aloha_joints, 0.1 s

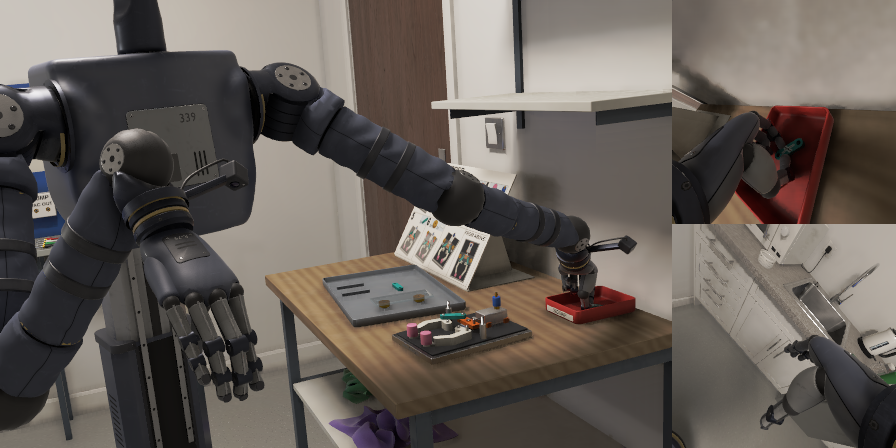R joints 27 13 -25 130 8 -115 30, 469 -133 262, 0 0 -100, 100 0 0, 96, tips 15 -12 123, 21 106 124, 4 106 125, -13 107 122, -28 104 102. L joints 47 35 112 42 -90 -37 47, 242 821 1, 0 4 -100, 47 -88 -3, 3, tips 17 -33 106, 18 -58 108, 6 -45 62, -10 -43 56, -22 -42 51. Torso joints 795. Base. Camera 1059 -403 524, -79 57 -20, 60 80 -9
[0.822, 0.604, 1.960, 0.741, -1.579, -0.638, 0.821, 0.03, 0.017, -0.033, 0.106, 0.018, -0.058, 0.108, 0.006, -0.045, 0.062, -0.010, -0.043, 0.056, -0.022, -0.042, 0.051, 0.470, 0.230, -0.430, 2.270, 0.145, -2.008, 0.530, 1.00, 0.015, -0.012, 0.123, 0.021, 0.106, 0.124, 0.004, 0.106, 0.125, -0.013, 0.107, 0.122, -0.028, 0.104, 0.102, 0.795, 0.000, 0.000, 0.000]

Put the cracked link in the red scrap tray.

[0.822, 0.605, 1.961, 0.741, -1.579, -0.638, 0.820, 0.00, 0.017, -0.037, 0.105, 0.019, -0.053, 0.105, 0.006, -0.045, 0.063, -0.010, -0.042, 0.056, -0.021, -0.042, 0.051, 0.470, 0.230, -0.431, 2.270, 0.145, -2.009, 0.530, 1.00, 0.015, -0.012, 0.123, 0.021, 0.106, 0.124, 0.004, 0.106, 0.125, -0.013, 0.107, 0.122, -0.028, 0.104, 0.102, 0.795, 0.000, 0.000, 0.000]
